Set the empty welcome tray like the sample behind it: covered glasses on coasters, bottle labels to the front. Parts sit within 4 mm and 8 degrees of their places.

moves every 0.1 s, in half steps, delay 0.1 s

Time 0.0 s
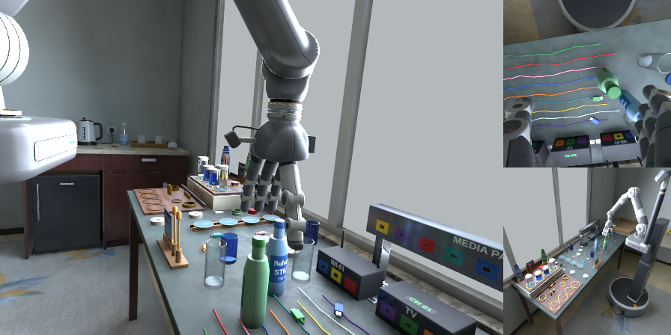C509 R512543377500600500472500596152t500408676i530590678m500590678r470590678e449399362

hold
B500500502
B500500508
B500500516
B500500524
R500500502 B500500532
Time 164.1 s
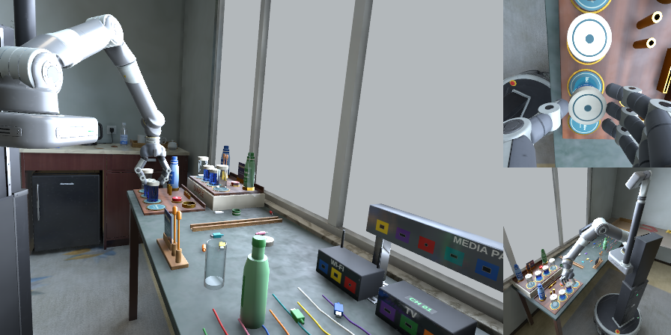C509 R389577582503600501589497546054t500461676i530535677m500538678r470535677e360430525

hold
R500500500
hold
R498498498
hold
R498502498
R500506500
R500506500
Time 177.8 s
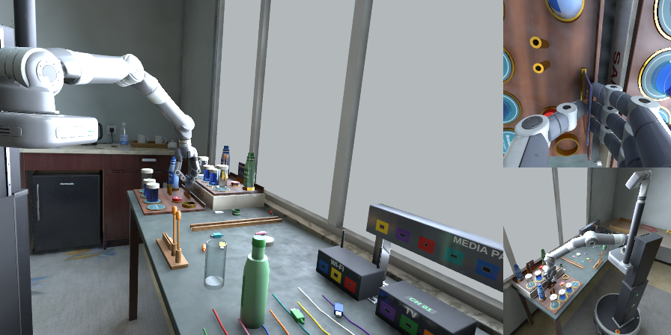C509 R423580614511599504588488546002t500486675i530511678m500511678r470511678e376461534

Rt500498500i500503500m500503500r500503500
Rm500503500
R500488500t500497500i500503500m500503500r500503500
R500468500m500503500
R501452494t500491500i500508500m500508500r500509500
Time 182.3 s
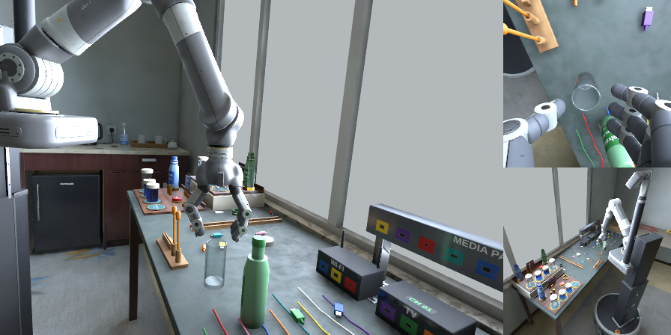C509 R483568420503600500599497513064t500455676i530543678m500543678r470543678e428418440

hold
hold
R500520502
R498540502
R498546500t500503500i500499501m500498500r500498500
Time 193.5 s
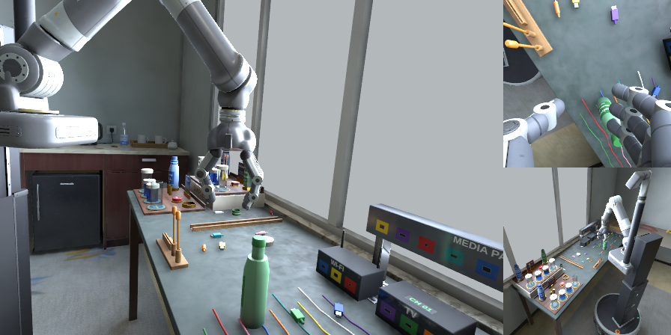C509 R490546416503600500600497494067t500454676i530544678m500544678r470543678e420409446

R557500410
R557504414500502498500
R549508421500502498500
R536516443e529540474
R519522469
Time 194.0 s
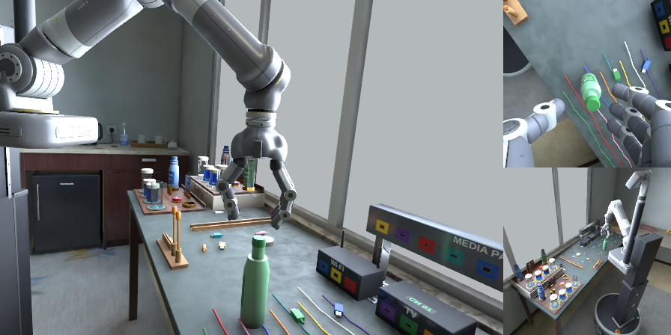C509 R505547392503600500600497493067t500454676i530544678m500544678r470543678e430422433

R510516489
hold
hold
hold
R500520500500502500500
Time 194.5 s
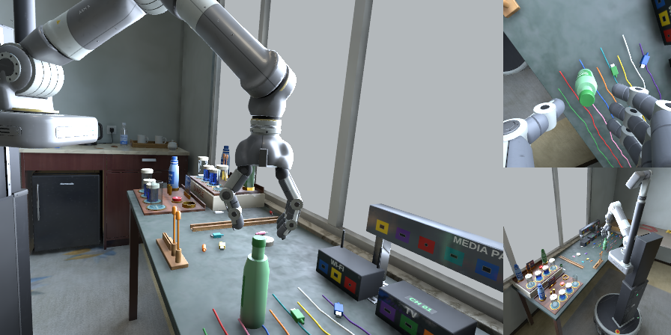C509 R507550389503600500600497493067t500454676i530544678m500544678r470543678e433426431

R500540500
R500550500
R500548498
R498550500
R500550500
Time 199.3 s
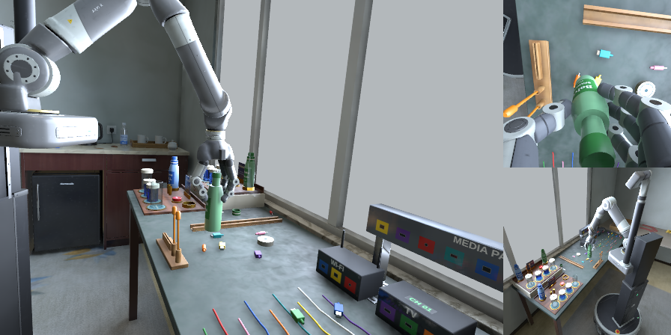C509 R472560477503600502586496550047t500467676i530523677m500537678r470521677e415409467

R460492597502482500500
R460494595502480500500e470498548
R462494595500480500500e468500549
R460496597500482500500
R462496595500482500500
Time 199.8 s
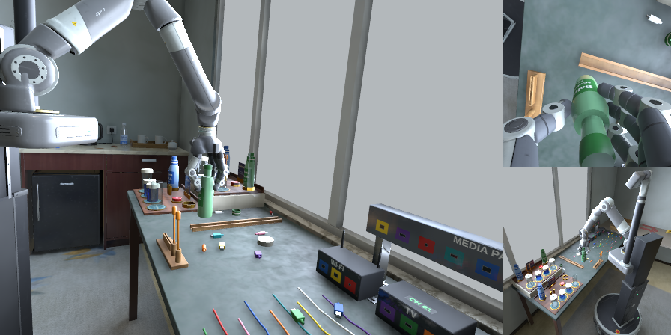C509 R461558504503600503576496565047t500467676i530523677m500537678r470521677e407409480

R462496595502482500500
R460496597502482498500
R462496595500480498500t500514496m500484496
R460498595500480500500
R462500595502482500500
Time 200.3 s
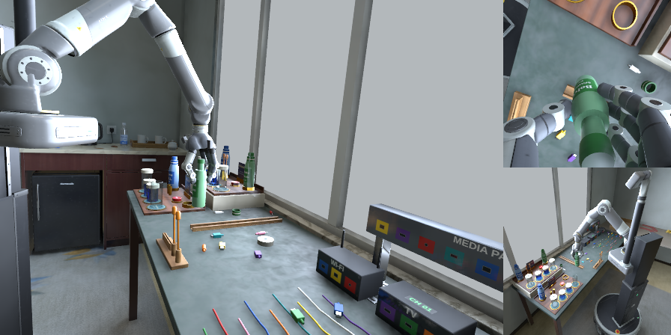C509 R451558531503600503562496578047t500467676i530523677m500537678r470521677e400411492

R462502595502482500500
R462504595502482500500
R460506595502482500500
R462508595502480498500
R463514589500482498500e478536547
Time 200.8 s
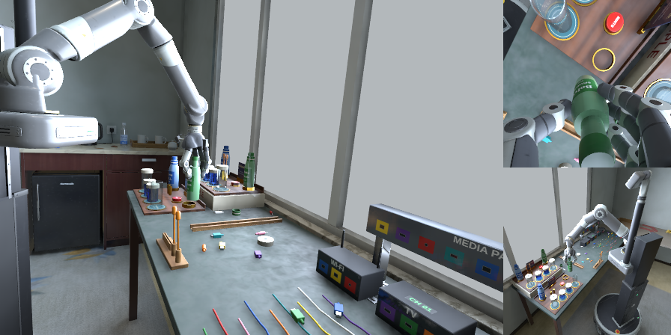C509 R440560558502600504547495588047t500467676i530523677m500537678r470521677e395417503

R467522580500484500500e482540546
R477528555502488500500
R490530527502492500500
R499518508
hold
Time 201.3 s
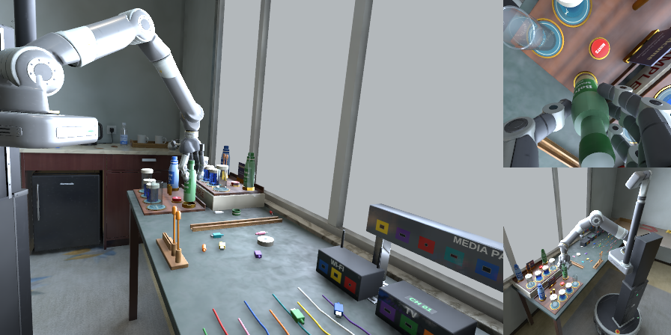C509 R434567574501600504537496593047t500467676i530523677m500537678r470521677e392427514

hold
hold
hold
hold
R498504498
R499510496
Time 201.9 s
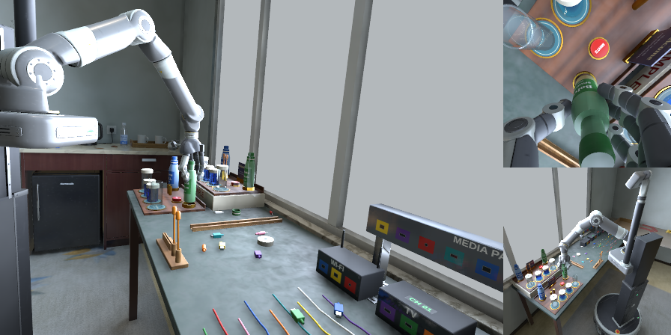C509 R434567574501600505537495593047t500467676i530523677m500537678r470521677e393428514

R499512496
R500512498
R498516498
R498518500
R500514500
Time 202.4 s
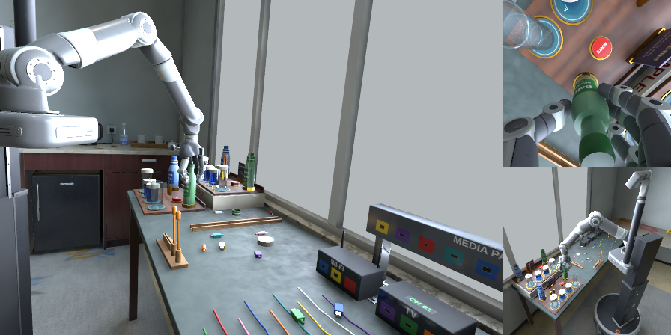C509 R434571573501600505537495593047t500467676i530523677m500537678r470521677e393430515

R500506500
hold
hold
hold
R500500500t500510498i500497499m500487497r500498499
Rt500503500i500499500m500496500r500499500
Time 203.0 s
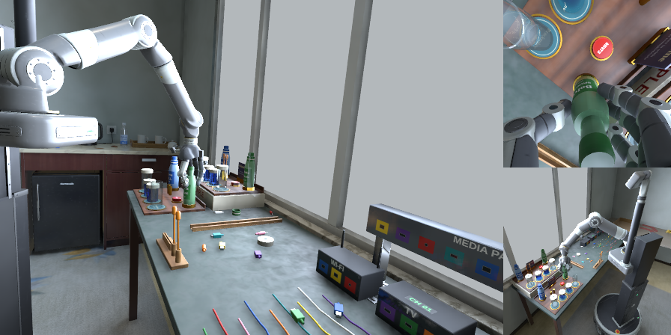C509 R433573573501600505537495593047t500467676i530523677m500537678r470521676e394431516

Rt500499500i500501500m500501500r500501500
Rt500498500i500502500m500502500r500503500
Rt500497500i500504500m500503500r500504500
Rt500496500i500505500m500504500r500505500
Rt500491500i500516501m500509500r500516501
Rt500493499m500506499r500515501
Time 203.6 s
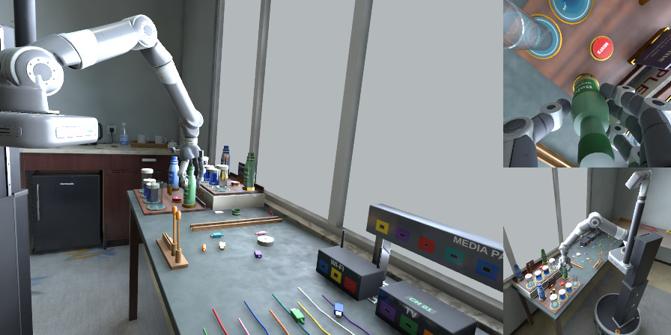C509 R433573573501600505537495593056t500463676i530527677m500541679r470526677e394431516

Rt500495500m500502500r500513501
Rm500496500
R500496498t500498500i500504500m500496500r500504500
R500476498r500503500
R500452500i500502500
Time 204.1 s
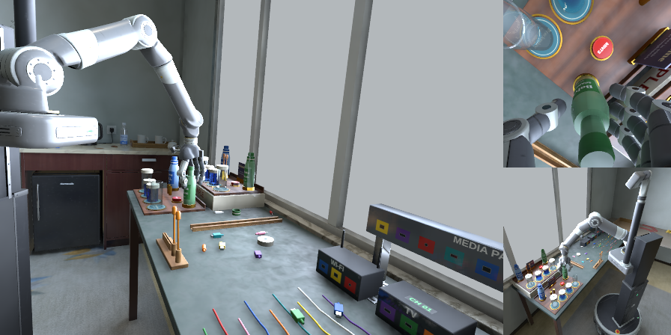C509 R433573573501600505537495593063t500456676i530541678m500543678r470541678e394431515

R500424500
R498406498t500504500i500496500m500496500r500496500
R499402492t500512500i500488500m500488500r500488500
R503412482i500488500m500488500
R506430450498502500500t500512500i500488500m500488500r500488500
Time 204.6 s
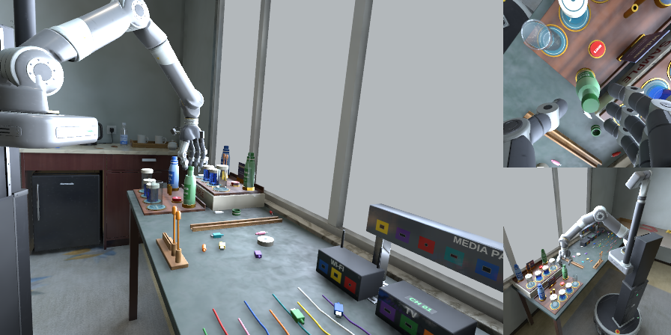C509 R433550572502600505537494593052t500461676i530536678m500536678r470536678e389418508

R511450421t500501500i500499500m500499500r500500501
R512468401500502500500t500505499i500497499m500497499r500498500
R513482395500504502500t500503500i500496500m500496500r500497500e493456444
R514490393t500505500r500494500
R513496395498502500500t500504500i500496500m500496500
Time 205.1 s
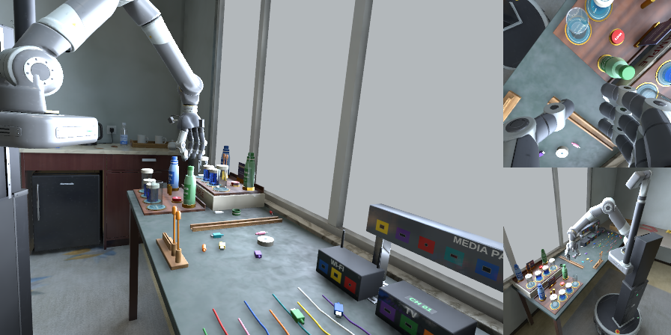C509 R436539548502600505539494592035t500469676i530527678m500528678r470529678e386404492

R514502393498504500500t500502500i500499500m500499500r500499500
R512504390t500508498i500496499m500496499r500496499
R514506393500502500500t500502500i500499500m500499500r500498500
R514508393500502500500t500506498i500496499m500496499r500496499
R511512394t500501500i500499500m500499500r500499500
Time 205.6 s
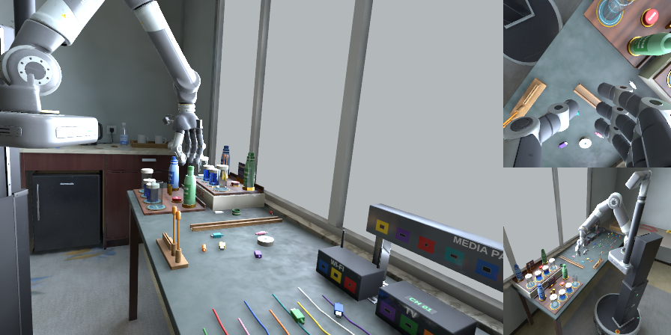C509 R440540518503600506541494591026t500475675i530524678m500524678r470524678e387396477

R511514394498504500500t500499501i500501500m500500501r500501500
R513514395m500501501
R513516395t500498501
R514518393500502500500
R514520393500504500500
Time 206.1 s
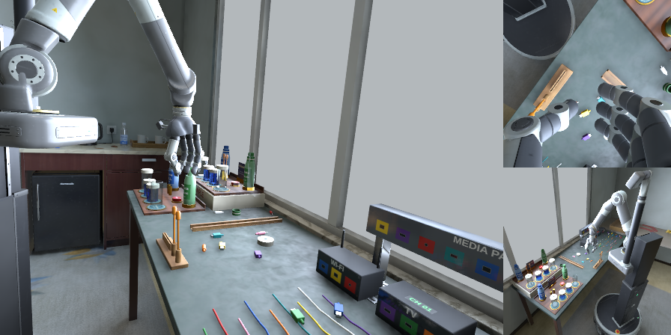C509 R443544488503600506543494590026t500475676i530524678m500524678r470524678e390393464

R513522395e523504469
R511526396498502500500e527508470
R512528401
R511530409498502500500
R507534434
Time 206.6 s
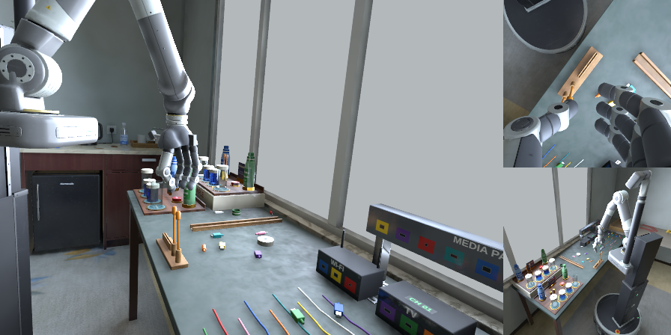C509 R447551459503600506545494589026t500474676i530524678m500524678r470524678e398394453

R504532464500502500500
R502520486
hold
hold
hold
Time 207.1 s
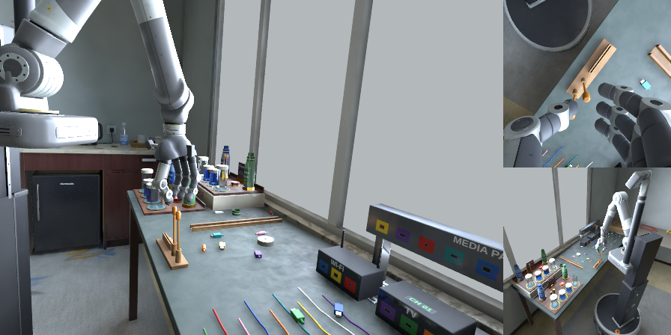C509 R447557452503600506545494589026t500474676i530524678m500524678r470524678e404398448

R500518500
R500536500t500501500i500498500m500498499r500498500
R500542500t500502499i500499500r500499500
R500536500t500501500i500498500m500498500r500498500
R498520500t500502500i500500501m500499500r500499500
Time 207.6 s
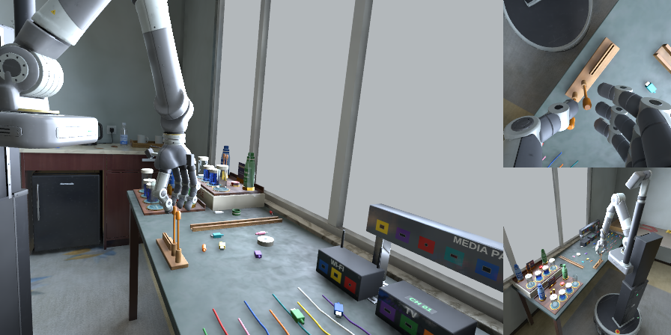C509 R447564452503600505546494589024t500475675i530523678m500523678r470523678e410402447

Rt500504499i500499500m500498500r500499500
Rt500499500i500501500m500501500r500501500
Rt500502500i500498500m500498500r500499500
Ri500497500m500497500r500498500
Rt500503501i500495500m500495500r500496500
Rt500504500i500495500m500495500r500496500
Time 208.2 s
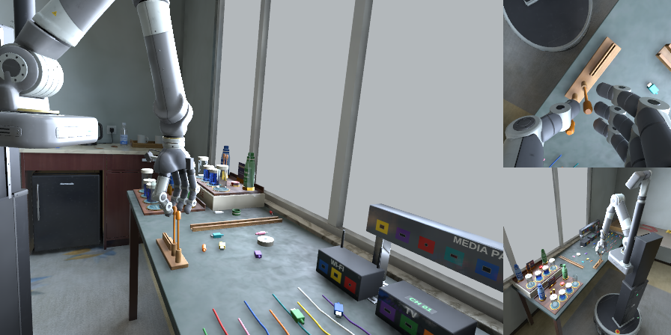C509 R447566452503600506546494589019t500478675i530521678m500520678r470521678e413403447

Rt500504500i500495500m500495500r500496500
Rt500505500i500495500m500495500r500496500
Ri500495500m500495500r500496500
Rt500499500i500495500m500501500r500496500
Ri500495500m500500499r500496500
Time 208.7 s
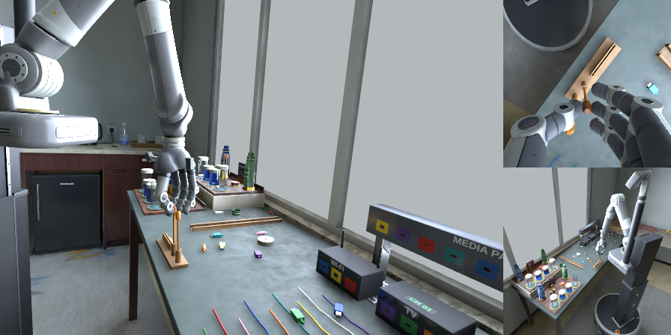C509 R447566452503600506546494589011t500482676i530514678m500515679r470515678e413403447

Ri500495500r500496500
Ri500495500r500496500
Rr500496500
Rr500496500
Rt500502500r500501500
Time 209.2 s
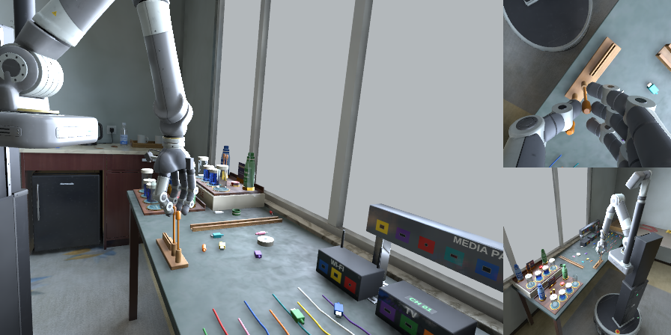C509 R447566452503600506546494589013t500480676i530507678m500516678r470510678e413403447

Rt500505498i500498499m500498499r500500499
Rt500508498i500497499m500496499r500498499
hold
Ri500498499m500495499
Rt500505498i500498499m500493498
Ri500498499r500499500
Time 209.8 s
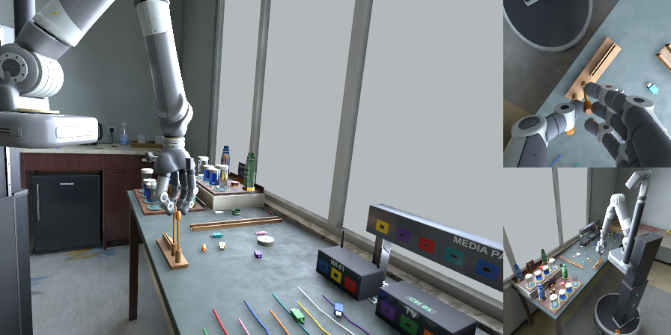C509 R447566452503600506546494589009t500484675i530503677m500516678r470507677e413403447

hold
R500496500
R500480500
R500462500
R500450500
R498446502500502502500
R495452515500504502500
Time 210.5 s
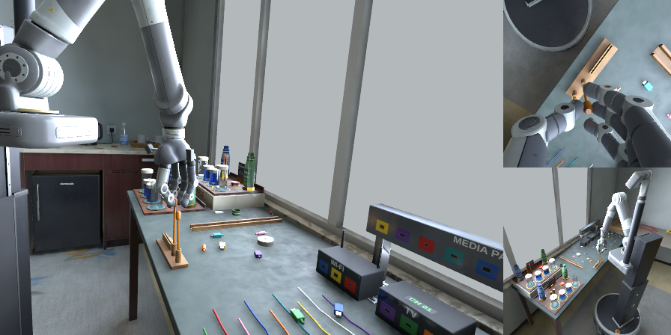C509 R447558452503600506546493589009t500484675i530503676m500516678r470506677e406398447

R491460533500508500500
R482470560500514500500
R474478583500520500500
R472484595500522500500
R470486598502520500500
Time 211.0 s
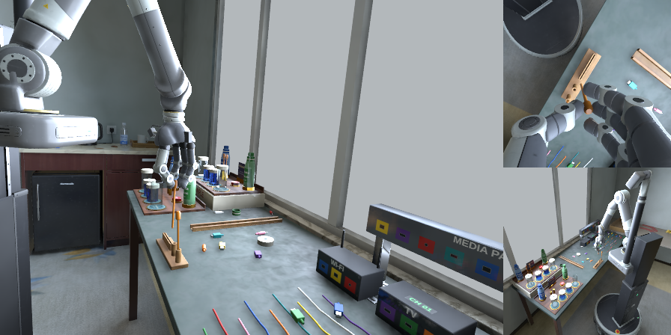C509 R443548465504600505555493583009t500484675i530503676m500516678r470506677e393392455

R469490600502520500500
R470492598502522500500e469500552
R469494600502522500500
R469494600502522500500
R469494600502522500500t500504499m500492497
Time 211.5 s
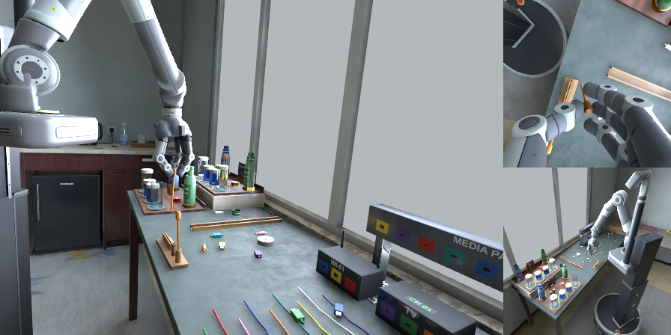C509 R435545493505600505571493570009t500484675i530503676m500516678r470506677e384392468

R470496598502520500500
R469496600502520500500
R469496600502522500500
R470496598502522498500
R470498598502520498500
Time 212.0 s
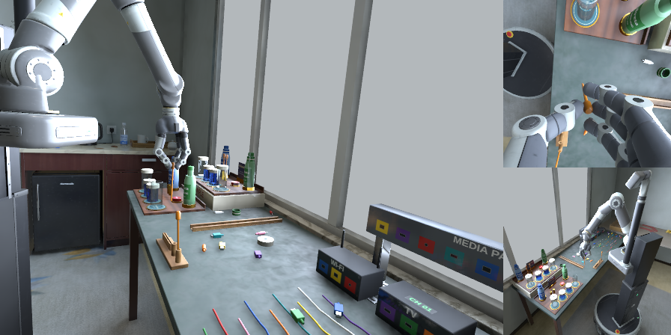C509 R427544521506600505584493553009t500483675i530503676m500516678r470506677e377395482

R469500600502520500500
R470500598502522500500
R470500598502522498500e463528553
R470500598504520499500e463530553
R469500600502520498500
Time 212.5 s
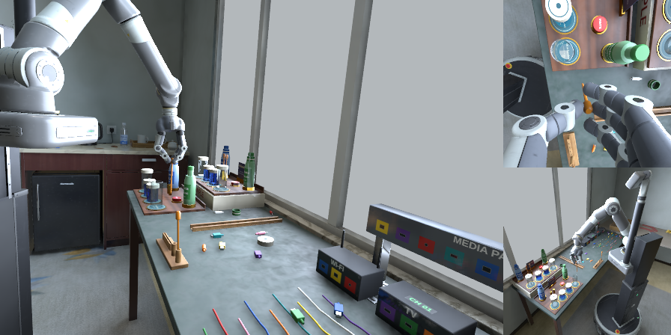C509 R418544549508600504593491534009t500483675i530503676m500516678r470506677e368402497

R469500600502522498500
R470502598502522498500
R470502598502520500500
R470504598502520500500
R472504599502522498500
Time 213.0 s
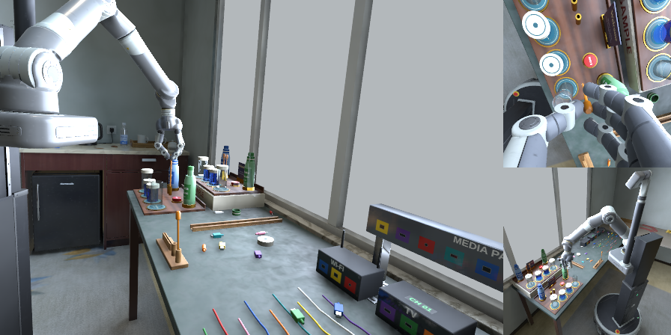C509 R410544577509600503599491514009t500483675i530503676m500516678r470506677e359413512

R470504598502522498500
R467506600502520498500
R472508599502520498500
R472510599502520498500
R473512593504520499500
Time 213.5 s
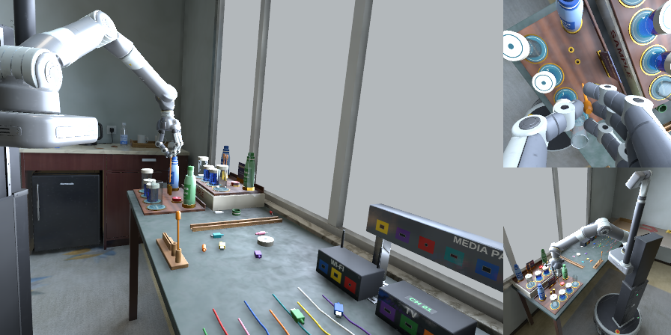C509 R402546605511599502599489493009t500483675i530503676m500516678r470506677e354431526

R474514585504518499500
R482520560502512498500
R491526533502508500500
R496516513
hold
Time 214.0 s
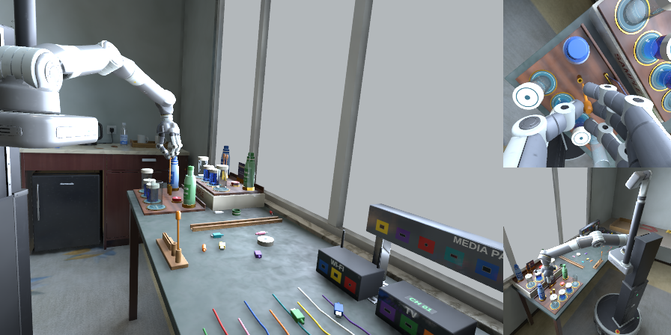C509 R396551624512599500597488479009t500483675i530503676m500516678r470506677e355453535

hold
hold
R499500504
R497502504
R498504502
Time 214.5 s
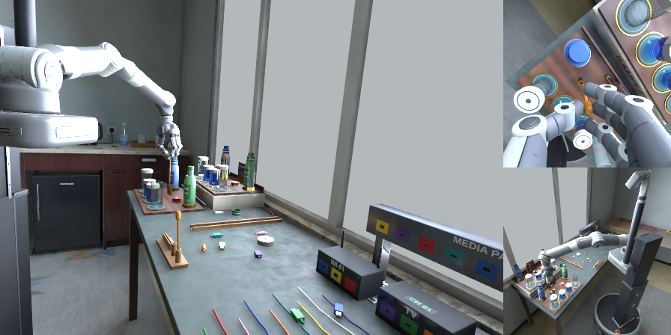C509 R395552625512599501597489478009t500483675i530503676m500516678r470506677e356453535

R498506500
R500508500
R500514498m500491497r500499500
R500530498
R502544498502500500500
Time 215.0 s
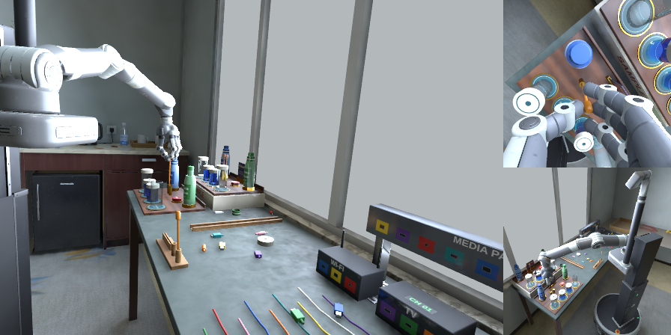C509 R395554625512599501597489478009t500483675i530503676m500516678r470506677e356455536

R503548496
R503544496502500500500
R500528498
R500512500
hold
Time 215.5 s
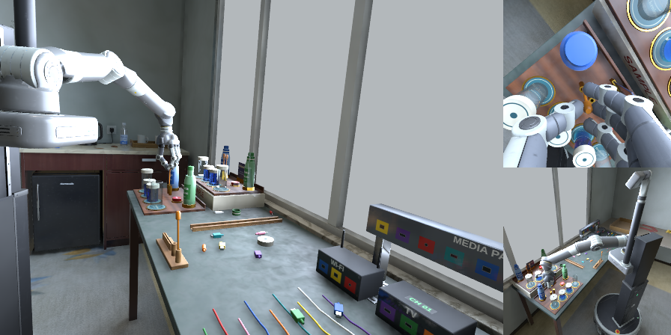C509 R395566625512599502597489478009t500483675i530503676m500516678r470505677e356460537

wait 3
Rt500503499m500493498
Rt500501500m500498499
Rt500499500i500501500m500501500r500501500
Rt500498500i500503500m500502500r500503500
Rt500496500i500504500m500503500r500504500
Rt500495500i500505500m500504500r500505500
Rt500493500i500514501m500506500r500512501
